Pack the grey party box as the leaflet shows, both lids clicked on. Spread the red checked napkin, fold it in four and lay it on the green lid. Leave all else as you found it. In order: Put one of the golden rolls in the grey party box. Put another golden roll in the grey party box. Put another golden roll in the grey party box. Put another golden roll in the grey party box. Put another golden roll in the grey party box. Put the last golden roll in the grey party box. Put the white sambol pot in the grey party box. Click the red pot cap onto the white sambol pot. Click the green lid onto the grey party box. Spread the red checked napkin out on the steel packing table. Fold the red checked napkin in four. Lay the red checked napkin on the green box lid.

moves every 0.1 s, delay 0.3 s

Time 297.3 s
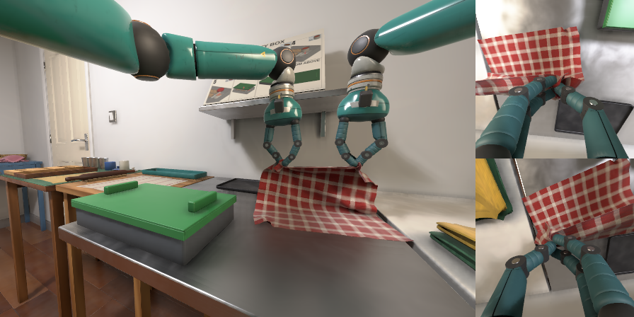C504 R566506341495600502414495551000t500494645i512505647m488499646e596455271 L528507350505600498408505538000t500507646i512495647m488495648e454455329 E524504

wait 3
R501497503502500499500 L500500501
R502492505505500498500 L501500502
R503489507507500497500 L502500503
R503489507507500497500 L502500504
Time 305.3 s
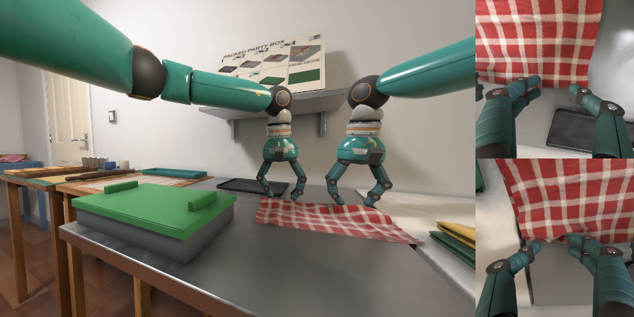C504 R568530343500599511405496530043t500470646i512529647m488529647e600466270 L529530355510599508405507531043t500531645i512470646m488470646e451464331 E524504

R501500501 L500500501
R500490499 L500492499
R499480496e503486497 L501485497
R503470486e511480491 L503476492500500501500
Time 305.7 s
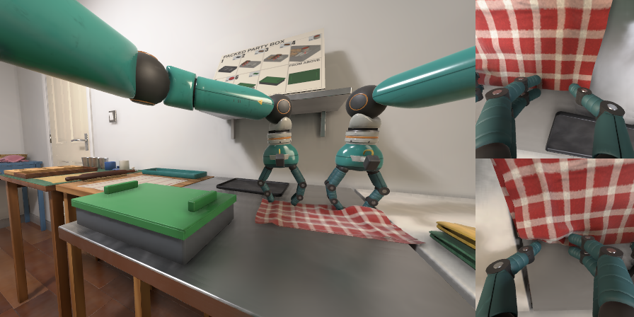C504 R568533345499599511405496530043t500470646i512529647m488529647e598469271 L529533357509599508405507531043t500531645i512470646m488470646e453466330 E524504

R510465475498500500500e520477481 L508472486499500501500
R516466464497500501500 L518475476497500502500
R520471458496500501500 L525482469495500503500
R522474455496500501500 L528486468495500503500
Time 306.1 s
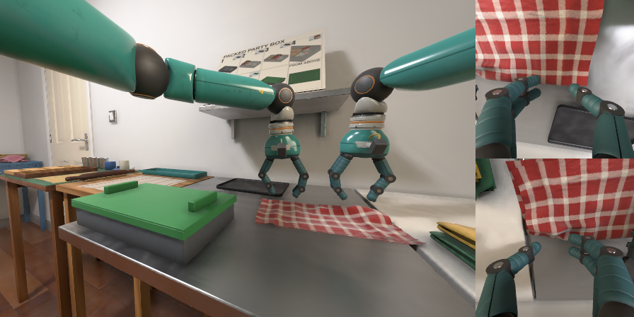C504 R569524341500599511405496530043t500470646i512529647m488529647e601464269 L530526354509599508405506531043t500531645i512471646m488470646e453463330 E524504

R521473455496500501500 L525488471496500503500
R520474456496500501500 L519491477497500502500
R519476460496500501500 L513494484498500501500
R516482468497500501500 L506497493
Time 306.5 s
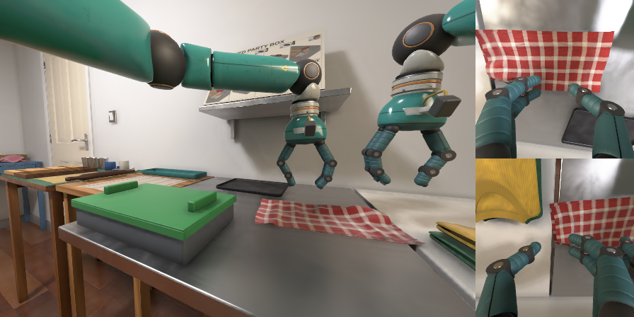C504 R578511323498600506405497530043t500470646i512529647m488529647e613456257 L541518342505600502405505530043t500531645i512470646m488470646e462459328 E524504

R510487478498500501500e508491481
R505494489
R502498497499500500500
R500500500
